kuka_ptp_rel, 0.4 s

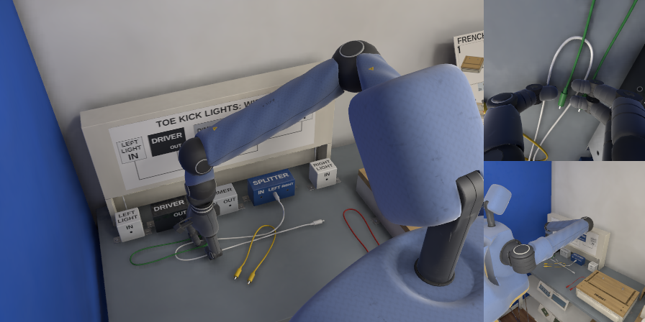R joints 97 11 -111 102 -68 -4 173, 707 101 5, 12 2 -99, 98 14 12, 20, tips 0 -22 158, 15 20 160, -15 21 160. Torso joints 630. Base. Camera -168 310 1030, 73 -28 -63, -40 -91 -6

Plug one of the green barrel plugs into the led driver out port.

PTP_REL {A1 -0.06, A2 -0.01, A3 -0.02, A4 -0.04, A5 0.02, A6 -0.04, A7 -0.03}
GRIP(7.2)
SET_thumb({thumb_x 0.0, thumb_y 1.2, thumb_z -0.1})
SET_index({index_x 0.0, index_y -5.1, index_z 0.0})
SET_middle({middle_x 0.0, middle_y -5.1, middle_z 0.0})
